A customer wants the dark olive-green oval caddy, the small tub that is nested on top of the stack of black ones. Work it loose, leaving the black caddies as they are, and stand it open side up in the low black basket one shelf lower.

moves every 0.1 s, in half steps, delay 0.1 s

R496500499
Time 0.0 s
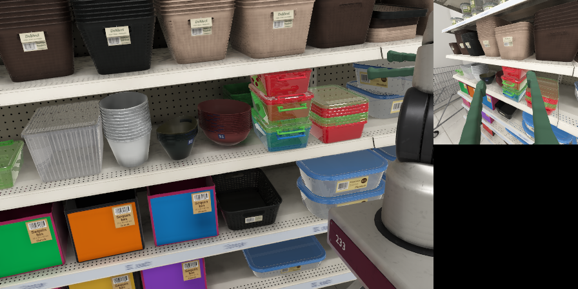C522 R589549483427507568566484573096e603465430

R493500502499494496500
R488502507496484491493
R480506511495474482500
R473510515494464476492
R464514517497458472500
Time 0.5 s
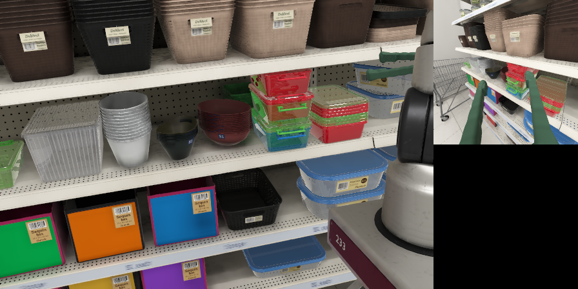C522 R586551485417518552549480585082e599464430

R453518518501450467492
R445522518504448464500
R437526516508448463490
R428530513516452465500
R418534511522452465491
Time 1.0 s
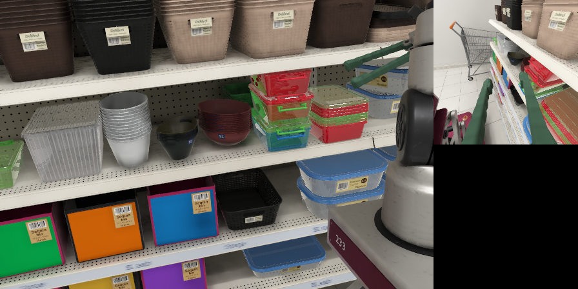C522 R571557490412545512495467594064e590464434

R413534507528458466500
R408534504532462467491
R409534500533468470500
R407534497537472473500
R407532497539476473500
